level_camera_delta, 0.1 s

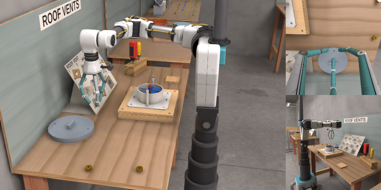R -214 681 1342, 1 100 0, -63 1 -77, 40, tips 0 -26 199, 23 14 200, -23 13 200. Base. Camera 850, 0 43 90, 100 0 0

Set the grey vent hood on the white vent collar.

R450532510500550501501t500500500i500500500m500500500 B500500500
